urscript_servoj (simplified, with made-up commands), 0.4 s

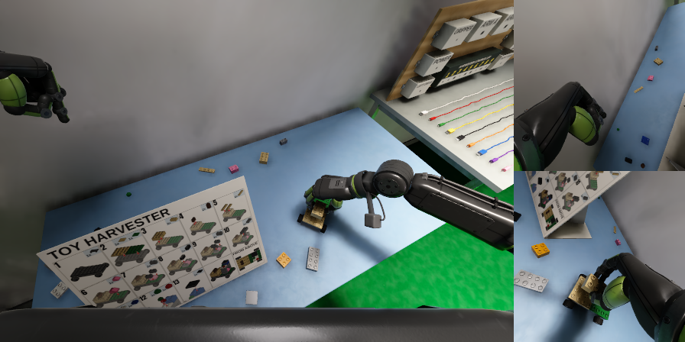R joints 35 65 -58 119 75 -49 -22, 364 -186 860, -1 0 -100, 40 92 0, 27, tips 16 25 124, 23 68 125, 6 67 125, -10 42 56, -22 42 51. L joints 71 84 -37 119 90 -87 25, 396 357 1171, -1 -1 -100, -99 17 0, 0, tips 21 -43 81, 18 -44 123, 6 -43 75, -10 -40 66, -22 -39 60. Torso joints 456. Base. Head 0 54. Camera 94 0 1415, 59 0 -81, 0 -100 0
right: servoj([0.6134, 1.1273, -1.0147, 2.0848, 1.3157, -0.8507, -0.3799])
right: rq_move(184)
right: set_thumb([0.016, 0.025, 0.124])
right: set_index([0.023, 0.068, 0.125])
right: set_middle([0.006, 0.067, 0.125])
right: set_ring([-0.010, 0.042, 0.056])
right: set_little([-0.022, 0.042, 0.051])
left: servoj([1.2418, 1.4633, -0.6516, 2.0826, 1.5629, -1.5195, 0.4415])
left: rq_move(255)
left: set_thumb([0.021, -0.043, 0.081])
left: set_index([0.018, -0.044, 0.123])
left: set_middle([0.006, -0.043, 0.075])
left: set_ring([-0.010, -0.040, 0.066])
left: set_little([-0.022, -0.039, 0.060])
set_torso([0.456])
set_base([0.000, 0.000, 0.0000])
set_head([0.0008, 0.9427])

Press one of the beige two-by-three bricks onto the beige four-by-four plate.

right: servoj([0.5332, 1.1606, -1.0512, 2.0573, 1.2517, -0.7351, -0.3819])
right: rq_move(223)
right: set_thumb([0.017, 0.041, 0.120])
right: set_index([0.023, 0.060, 0.123])
right: set_middle([0.005, 0.058, 0.122])
right: set_little([-0.021, 0.041, 0.051])
left: servoj([1.2427, 1.4624, -0.6515, 2.0821, 1.5621, -1.5208, 0.4415])
left: set_thumb([0.021, -0.044, 0.080])
left: set_little([-0.022, -0.038, 0.060])
set_base([0.000, 0.000, -0.0003])
